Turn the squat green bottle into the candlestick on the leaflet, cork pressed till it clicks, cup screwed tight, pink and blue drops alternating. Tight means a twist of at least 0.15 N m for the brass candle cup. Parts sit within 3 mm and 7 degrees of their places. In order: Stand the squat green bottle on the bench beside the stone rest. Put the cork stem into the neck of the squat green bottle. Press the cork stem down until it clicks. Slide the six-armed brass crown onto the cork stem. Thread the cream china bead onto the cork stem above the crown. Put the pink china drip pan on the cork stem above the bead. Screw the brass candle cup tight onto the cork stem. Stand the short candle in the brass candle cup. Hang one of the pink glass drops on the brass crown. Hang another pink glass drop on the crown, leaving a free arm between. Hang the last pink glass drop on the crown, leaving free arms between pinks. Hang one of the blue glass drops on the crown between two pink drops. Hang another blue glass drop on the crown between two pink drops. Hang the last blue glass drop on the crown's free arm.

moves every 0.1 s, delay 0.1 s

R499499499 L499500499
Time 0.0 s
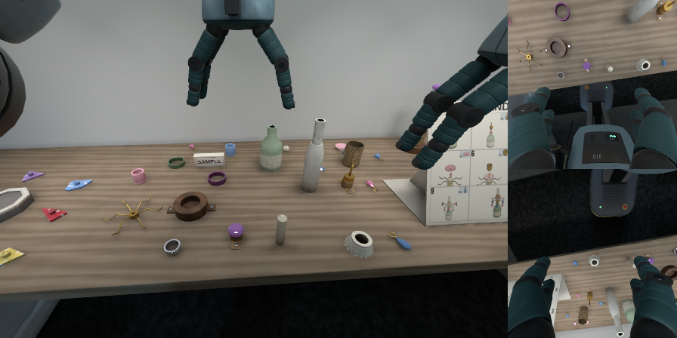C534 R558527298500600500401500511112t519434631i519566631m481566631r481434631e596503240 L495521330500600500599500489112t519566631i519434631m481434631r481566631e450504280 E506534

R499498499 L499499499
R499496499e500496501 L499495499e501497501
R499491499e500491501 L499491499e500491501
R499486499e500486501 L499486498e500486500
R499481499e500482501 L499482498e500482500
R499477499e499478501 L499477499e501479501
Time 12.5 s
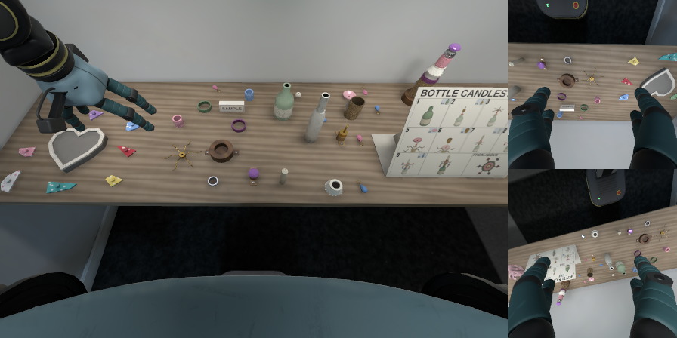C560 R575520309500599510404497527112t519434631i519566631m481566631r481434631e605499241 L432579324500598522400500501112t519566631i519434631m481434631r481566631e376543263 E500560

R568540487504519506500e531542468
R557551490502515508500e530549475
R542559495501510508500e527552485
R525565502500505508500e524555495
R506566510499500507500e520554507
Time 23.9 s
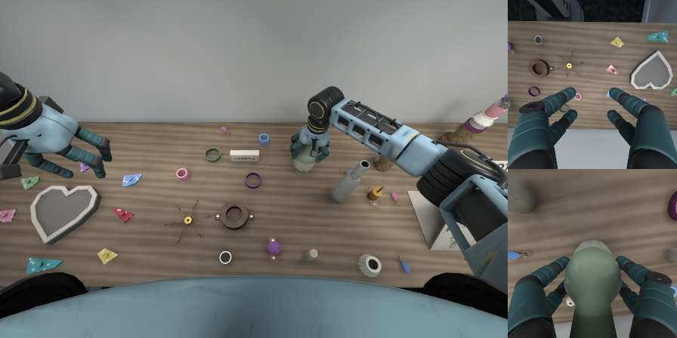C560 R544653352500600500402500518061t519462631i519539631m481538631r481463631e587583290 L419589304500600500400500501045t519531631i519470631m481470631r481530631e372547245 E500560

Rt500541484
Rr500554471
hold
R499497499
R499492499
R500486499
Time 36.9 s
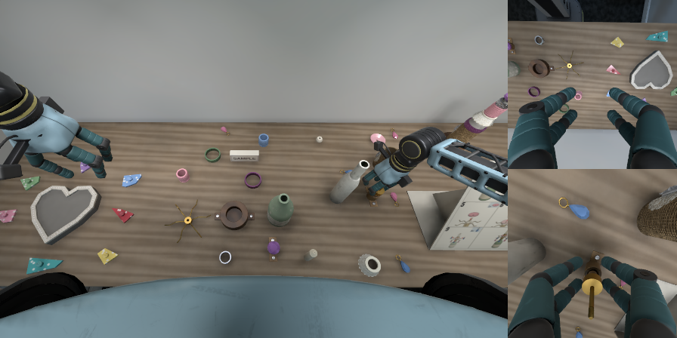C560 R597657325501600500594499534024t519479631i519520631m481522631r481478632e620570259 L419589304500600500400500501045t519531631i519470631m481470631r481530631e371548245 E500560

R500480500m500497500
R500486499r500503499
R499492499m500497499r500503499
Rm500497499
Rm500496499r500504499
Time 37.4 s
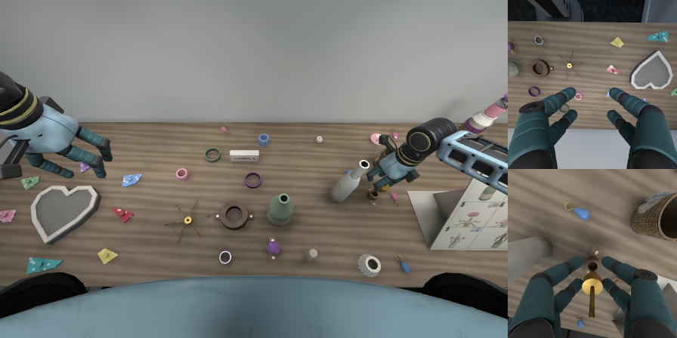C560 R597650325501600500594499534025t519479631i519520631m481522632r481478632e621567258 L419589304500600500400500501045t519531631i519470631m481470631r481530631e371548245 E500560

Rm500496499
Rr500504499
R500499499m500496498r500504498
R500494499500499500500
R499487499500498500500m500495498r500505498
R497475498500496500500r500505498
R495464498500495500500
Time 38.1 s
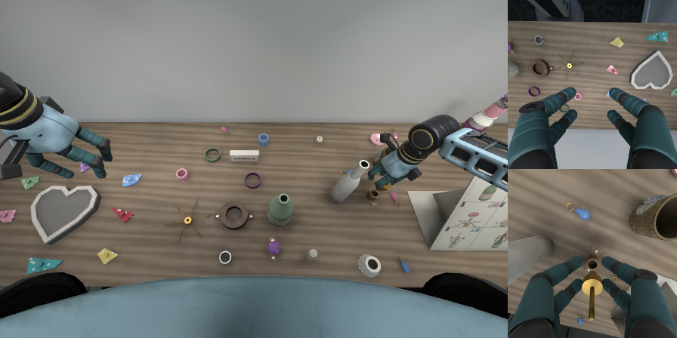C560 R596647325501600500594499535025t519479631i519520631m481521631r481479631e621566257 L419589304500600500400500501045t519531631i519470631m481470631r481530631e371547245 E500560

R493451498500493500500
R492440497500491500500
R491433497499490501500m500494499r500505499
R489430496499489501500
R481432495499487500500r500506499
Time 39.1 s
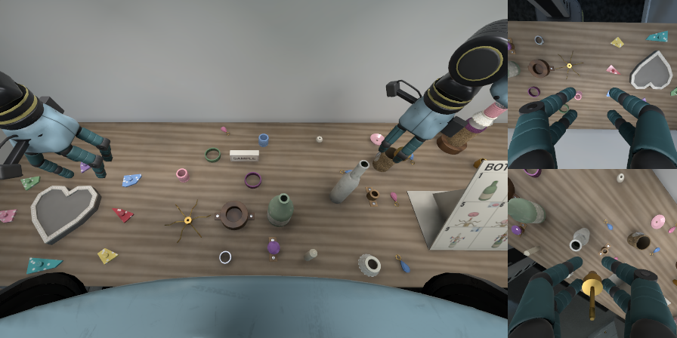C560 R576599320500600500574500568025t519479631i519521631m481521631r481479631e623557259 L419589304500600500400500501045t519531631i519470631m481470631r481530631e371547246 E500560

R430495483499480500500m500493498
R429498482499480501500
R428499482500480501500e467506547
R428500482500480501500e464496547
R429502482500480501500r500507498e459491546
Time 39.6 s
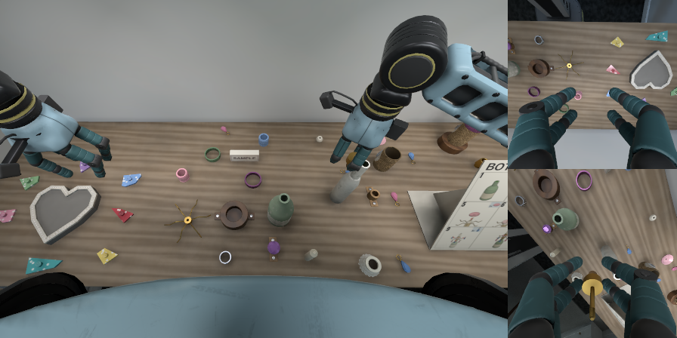C560 R545597313500600500549500587025t519479631i519521631m481521631r481479631e612562277 L419589304500600500400500501045t519531631i519470631m481470631r481530631e371548246 E500560

R432508482499481501500e457492542
R441524484499482501500e458501533
R453541487500484501500m500492498r500508498
R467550490500488501500
R479549493500491502500
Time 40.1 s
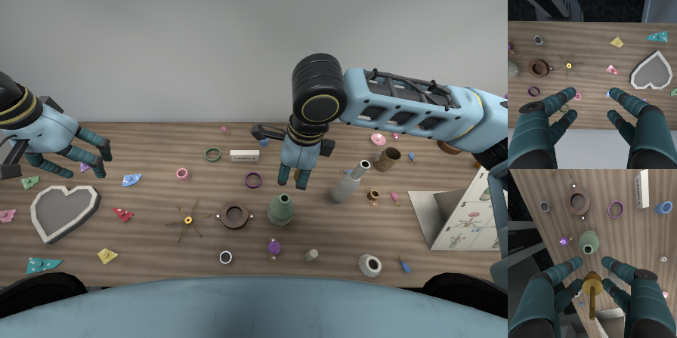C560 R519607307501600499524501597025t519479631i519521631m481521631r481479631e595561295 L419589304500600500400500501045t519531631i519470631m481470631r481530631e372547245 E500560

R490539495
R496528497
R499516498
Rm500492497
hold
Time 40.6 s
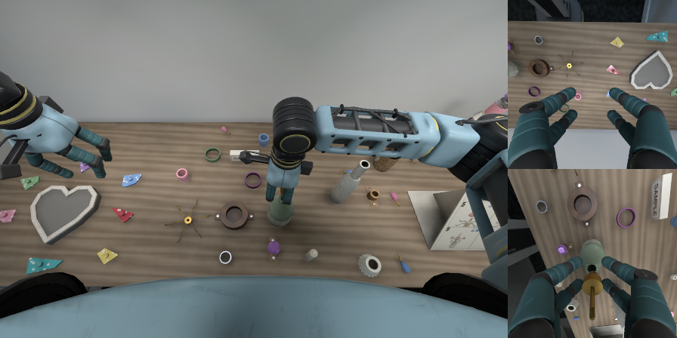C560 R514621305500600499518501598025t519479631i519521631m481521631r481479631e590568295 L419589304500600500400500501045t519531631i519470631m481470631r481530631e372547245 E500560

Rm500491497
Rr500509498
hold
hold
hold
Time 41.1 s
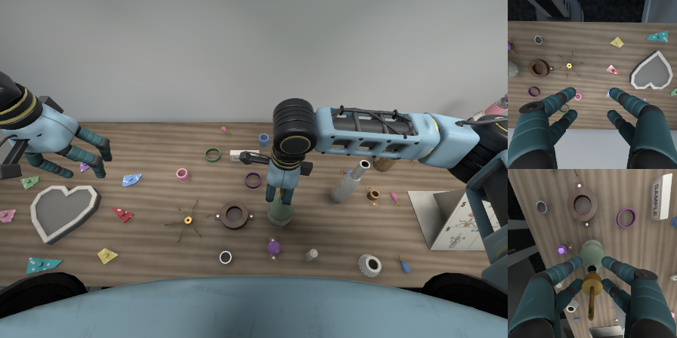C560 R514621305499600499518501598025t519479631i519521631m481521631r481479631e590569295 L419589304500600500400500501045t519531631i519470631m481470631r481530631e372547245 E500560

hold
R502500499
Rm500491498r500509497
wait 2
R502506498r500509497
R502512497499500500500
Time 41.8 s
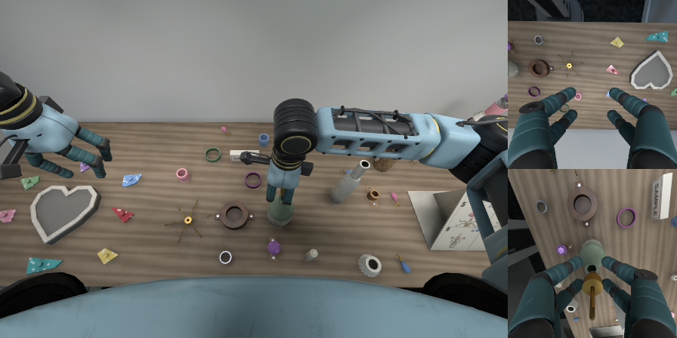C560 R515621305499600499518501598025t519479631i519521631m481521631r481479631e591569295 L419589304500600500400500501045t519531631i519470631m481470631r481530631e372547245 E500560

R502515497m500490497r500509497
R502512498
R501510499
R501508499
R501505499m500489497
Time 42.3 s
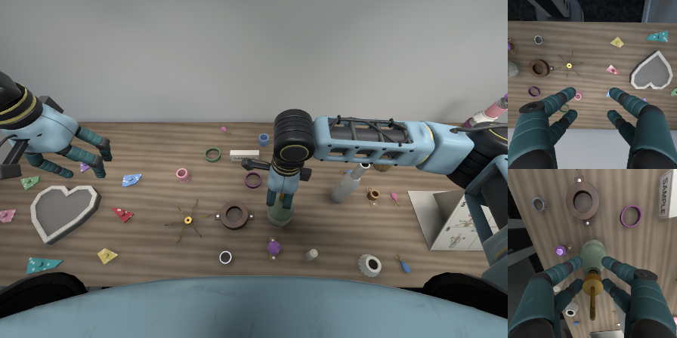C560 R515627305499600498518502598025t519479631i519521631m481521631r481480631e591571294 L419589304500600500400500501045t519531631i519470631m481470631r481530631e372547245 E500560

hold
hold
hold
R501504499
R501508499
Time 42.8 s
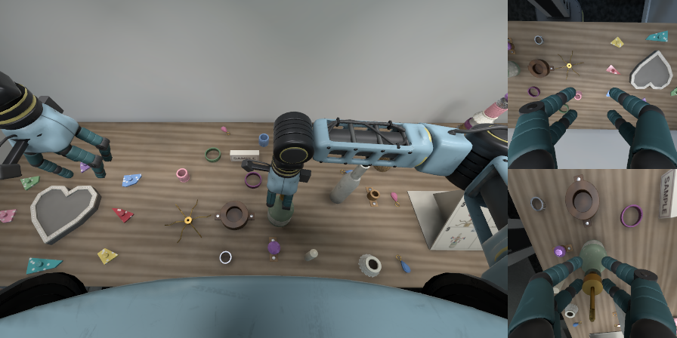C560 R515628305499600498518502598025t519479631i519521631m481521631r481479631e591572294 L419589304500600500400500501045t519531631i519470631m481470631r481530631e372547245 E500560

R501508499r500510497
Rt500494500i500506500m500495497r500503498
Rt500491500i500509500m500500498r500499498
Rm500502498r500497498
Rm500503499r500496499
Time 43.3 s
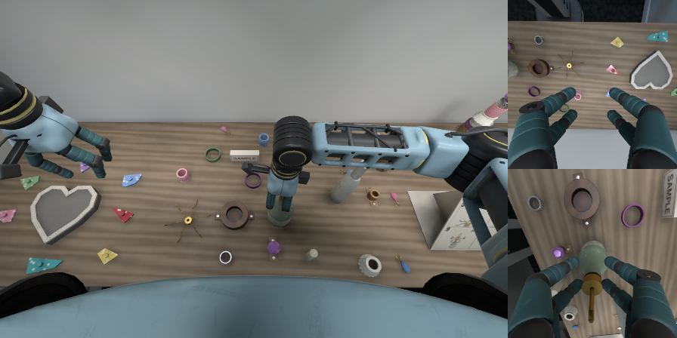C560 R515630305499600498518502598037t519473631i519526631m481521630r481478630e591573293 L419589304500600500400500501045t519531631i519470631m481470631r481530631e372547245 E500560

Rm500504500r500496500
Rm500506501r500495501
Rm500506501r500495501
hold
Rr500498501
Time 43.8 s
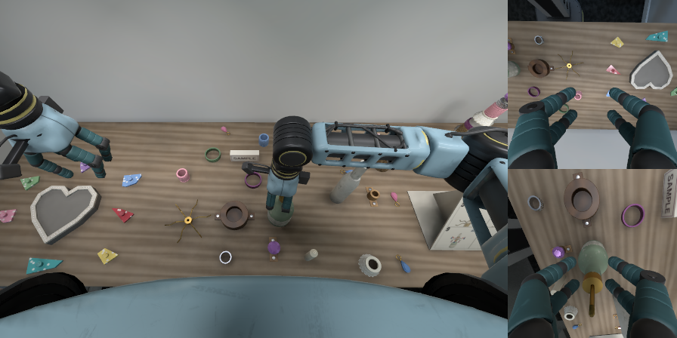C560 R515630305499600498518502598043t519470631i519529631m481527630r481473630e591573293 L419589304500600500400500501045t519531631i519470631m481470631r481530631e372547245 E500560

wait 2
R506505498t500497500i500504500m500504500r500496500
R512511497501500499500
R514517496502499499500t500497500
R513519496e509502493
R508519497501500500500e505502496
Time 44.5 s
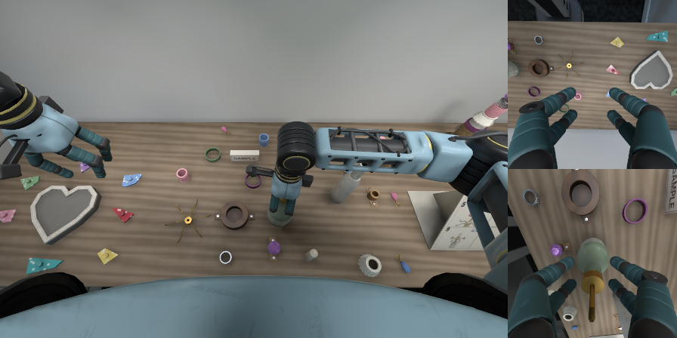C560 R518633304500600499518501598048t519468631i519532631m481532631r481468631e593573291 L419589304500600500400500501045t519531631i519470631m481470631r481530631e372547245 E500560

R505517498
R502514499
R501511500
R500509499
R501512499
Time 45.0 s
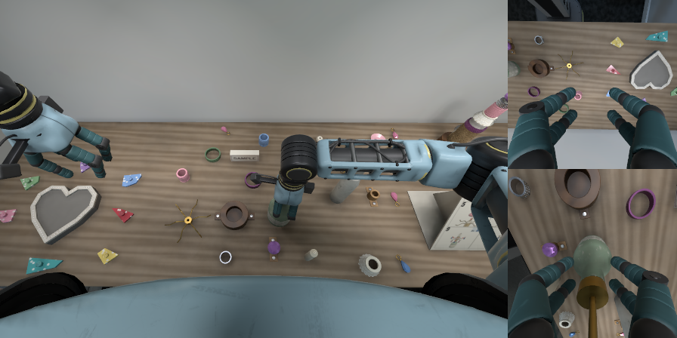C560 R520640304500600500518500598050t519467631i519533631m481533631r481467631e594575290 L419589304500600500400500501045t519531631i519470631m481470631r481530631e372547246 E500560

R501514499
R502515499
R502516499
hold
hold
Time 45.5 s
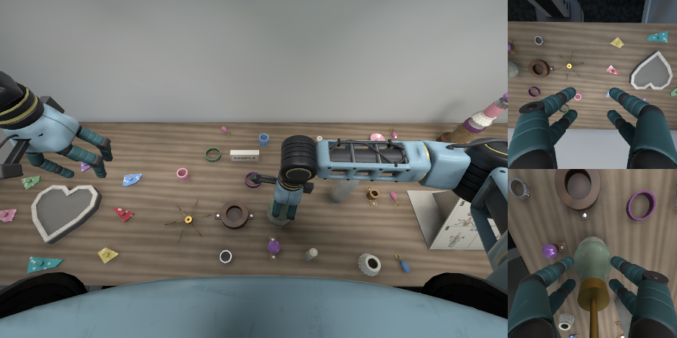C560 R520641305499600501518500598050t519467631i519533631m481533631r481467631e594575291 L419589305500600500400500501045t519531631i519470631m481470631r481530631e372548247 E500560

R502510499 L504505501500503500500t500495500i500505500m500505500r500495500
R502503499 L506511500500507500500
R502490499 L510521499500513500500t500495500i500505500m500505500r500495500
R502475499 L513530498500519500500t500490497i500515496m500515496r500485496
R501460499 L517543495500526500500t500499500i500502500m500502500r500498500
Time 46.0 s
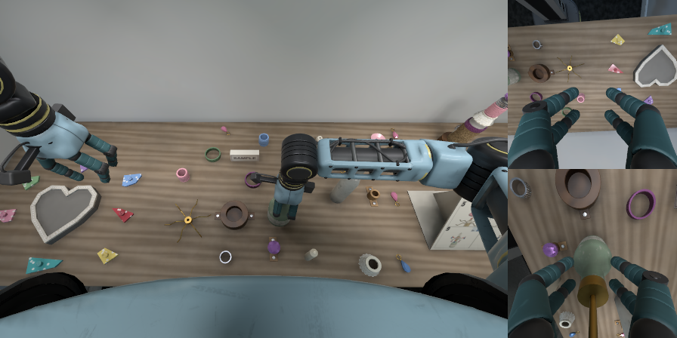C560 R520639304500600500518500598050t519467631i519533631m481533631r481467631e594575290 L421594304500600500401501511035t519526631i519474631m481474631r481526631e372548246 E500560

R501451498 L521553492500531500500i500499500m500499500r500501500
R500449498 L523559491501535500500
R503449499e501476507 L525563492501538500500
R514454499 L525565493501539500500
R528459499 L526565493500539500500
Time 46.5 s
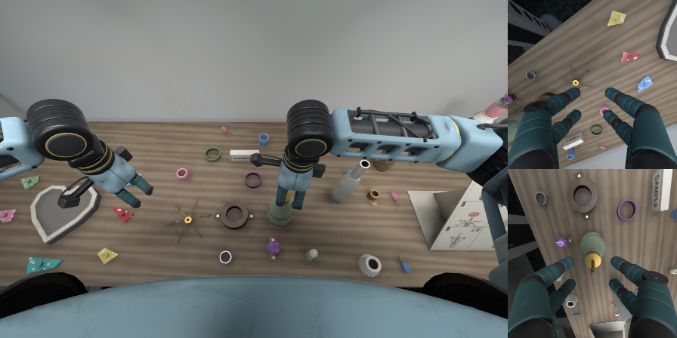C560 R520620304500600500518500598050t519467631i519533631m481533631r481467631e596567293 L430617302500600500416500554033t519525631i519476631m481476631r481524631e373552252 E500560

R546466498 L526564493501538499500e512520532
R559470497 L525563492501537499500
R566473497 L522558493501532500500
R568474497 L518551494501526500500
R568474497 L511539497501516500500
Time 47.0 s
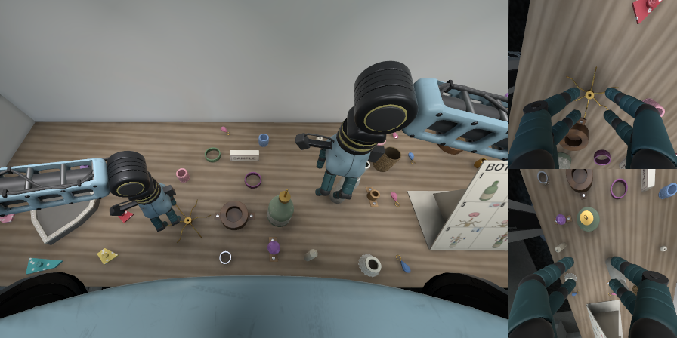C560 R539604303500600500518500598050t519467631i519533631m481533631r481467631e612558279 L440646299500600499459501591034t519525631i519475631m481475631r481525631e378561266 E500560

R567474497 L504527498501508500500
R563476497 L500514499
R557478497
R546483497
R534487498
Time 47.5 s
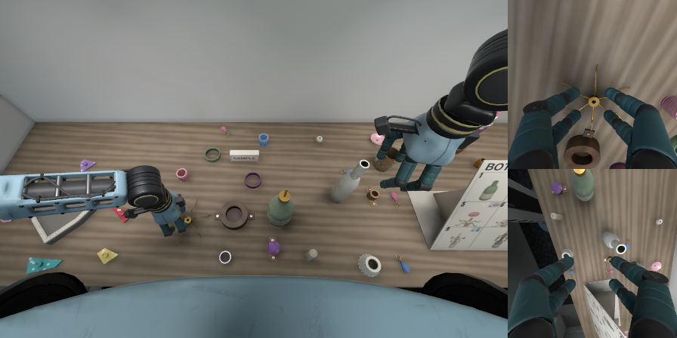C560 R570592303499600500518500598050t519467631i519533631m481533631r481467631e625550253 L443657298500600500472500596034t519525631i519475631m481475631r481525631e381566271 E500560

R521492499 L500500500
R512494499
R507496499
R506497498
hold
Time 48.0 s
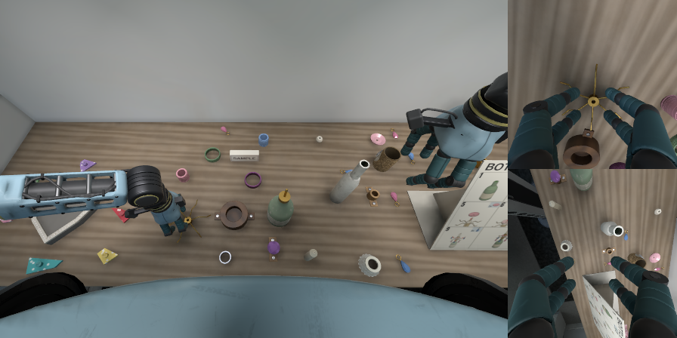C560 R578589302500600500518500598050t519467631i519533631m481533631r481467631e626547244 L443658298500600500472500596034t519525631i519475631m481475631r481525631e381566270 E500560

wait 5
R499500499 L499500499
hold
hold
hold
R499499499 L499507501500502500500
L499515501500504500500
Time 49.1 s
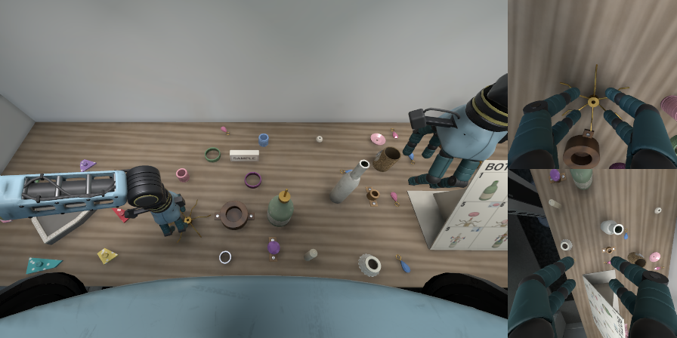C560 R579589302500600500518500598050t519467631i519533631m481533631r481467631e626547244 L443658298500600500472500596034t519525631i519475631m481475631r481525631e381566270 E500560

L499521502500505500500
L499522501500505500500
L499519501
L499514500
L499508499
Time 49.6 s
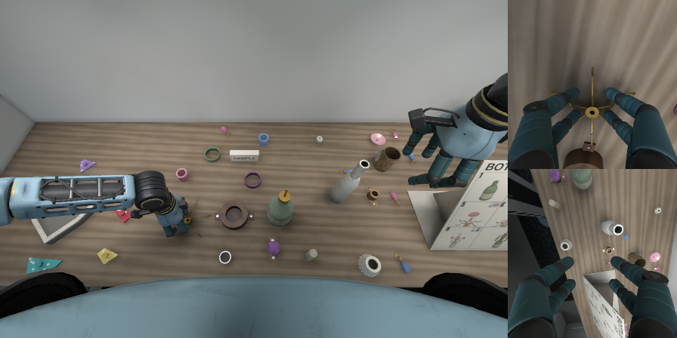C560 R579589302500600500518500598050t519467631i519533631m481533631r481467631e626547244 L442665299500600499478501598034t519525631i519475631m481475631r481525631e384570272 E500560

hold
hold
L500500499
Lt500495500i500504500m500504500r500496500
hold
Lt500495500i500504500m500504500
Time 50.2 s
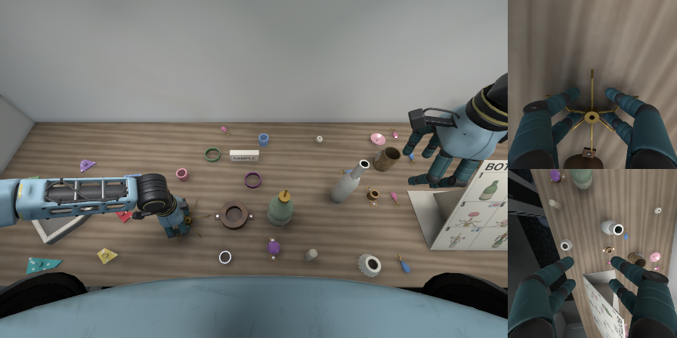C560 R579589302500600500518500598050t519467631i519533631m481533631r481467631e626547244 L442668299500600500479500598033t519525631i519476631m481476631r481524631e384571273 E500560

Lt500495500i500504500m500504500r500496500
Lt500496500i500504500m500504500r500496500
Li500504500m500504500r500496500
Lt500496499i500506499m500506499r500494499
Lt500486495i500520492m500520492r500480492
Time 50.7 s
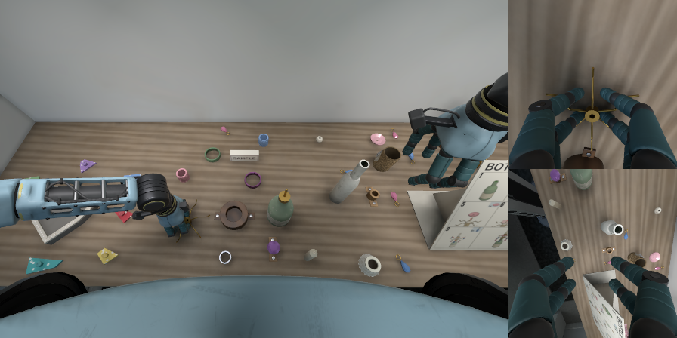C560 R579589302500600500518500598050t519467631i519533631m481533631r481467631e626547244 L442668299500600500479500598021t519518631i519481631m481481631r481519631e384571273 E500560

L500499499t500478489i500531483m500532482r500468482
L500493499t500503501i500496501m500500501r500499500
L500486499t500511504i500487505r500500501
L499479499t500516506i500481507
L499476500t500507503i500489504
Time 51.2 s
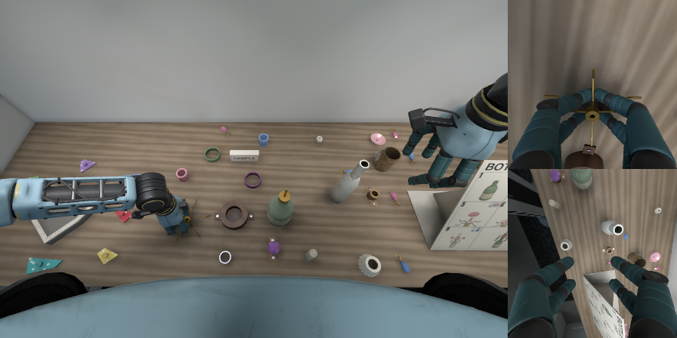C560 R579589302500600500518500598050t519467631i519533631m481533631r481467631e626547244 L442666299500600500479500598005t519512629i519491628m481482631r481518631e383570272 E500560

L500479500t500501500i500497501
L500486499m500502500r500498500
R500500499 L500493499t500498499i500502499m500503499
Li500502500r500497500
Lt500499500r500497499
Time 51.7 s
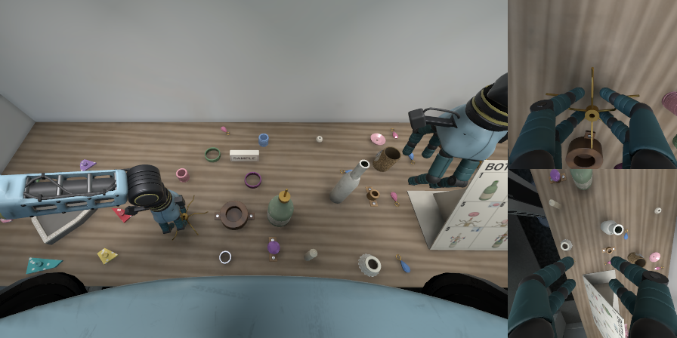C560 R579589302500600500518500598050t519467631i519533631m481533631r481467631e626547244 L442658299500600500479500598019t518517631i519482631m481482632r481518632e381567271 E500560

Li500501500m500503499
Lm500504499
Lr500496499
L503497499m500504498
L509491500
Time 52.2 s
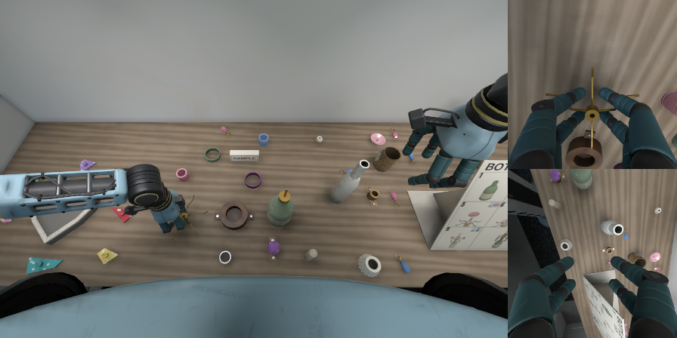C560 R579589302500600500518500598050t519467631i519533631m481533631r481467631e626547244 L442658299500600500479500598017t518517631i519483631m481482632r481518632e381567271 E500560

L520482501m500504498r500496498
L532471501
L542462501m500505499r500495498e516496527
L549455502500500499500e522494533
L552452502
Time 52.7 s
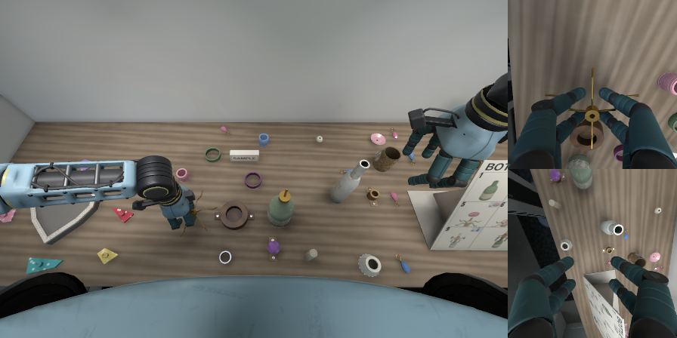C560 R579589302500600500518500598050t519467631i519533631m481533631r481467631e626547244 L452649300500600500478500598017t518516631i519483631m481482631r481518631e385566276 E500560

L553451502
L553451502
L553451502r500495498
L553451502m500506498r500494498
L554451502
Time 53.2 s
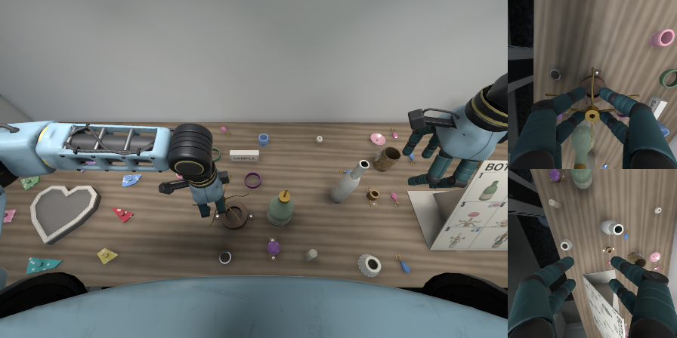C560 R579589302500600500518500598050t519467631i519533631m481533631r481467631e626547244 L474629301500600500478500598017t518516631i519483631m481483631r481518631e400563293 E500560

L556455502
L560465502e560485524
L561478502
L557492502
L545503502m500507498
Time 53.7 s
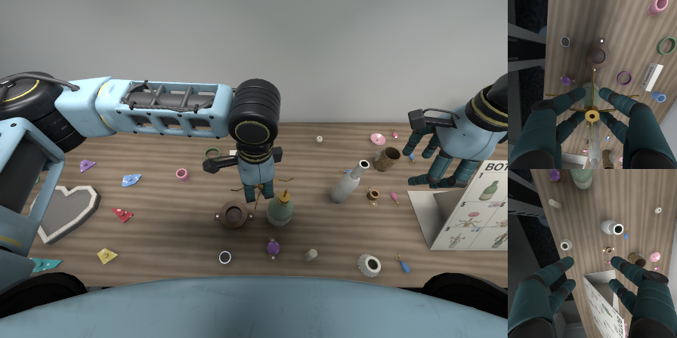C560 R579589302500600500518500598050t519467631i519533631m481533631r481467631e626547244 L502609302500600499478501598017t518516631i519483631m481483631r481517631e426557305 E500560

L526513501r500494498
L510515500
Lr500493498
hold
L499501500
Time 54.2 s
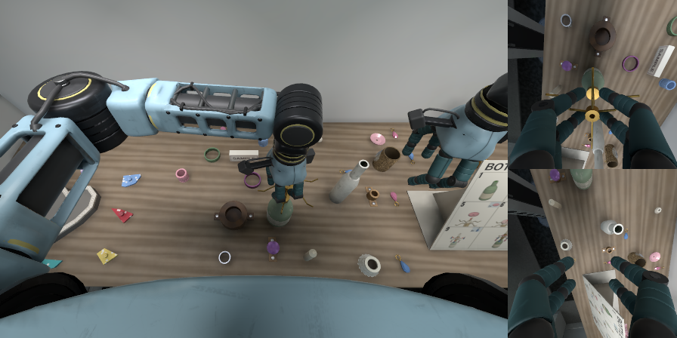C560 R578589302500600500518500598050t519467631i519533631m481533631r481467631e626547244 L514613303500600499478501598017t518516631i519483631m481483631r481517631e438559306 E500560

hold
hold
Lm500507498
hold
hold
Lr500492498
